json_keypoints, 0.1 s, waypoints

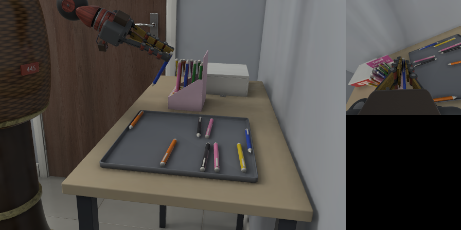R 510 194 194, 82 36 -45, 18 -90 -39, 9. Base. Camera 893 -656 347, -36 87 -34, 92 39 2
{"arm": {"points": [412.3, 150.8, 248.4, 507.6, 206.8, 199.6, 512.9, 180.4, 188.2]}, "base": [0.0, 0.0, 0.000]}

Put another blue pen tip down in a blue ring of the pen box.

{"arm": {"points": [408.0, 179.6, 233.2, 504.8, 247.3, 209.6, 513.6, 229.7, 204.0]}, "base": [-0.4, 0.2, 0.000]}
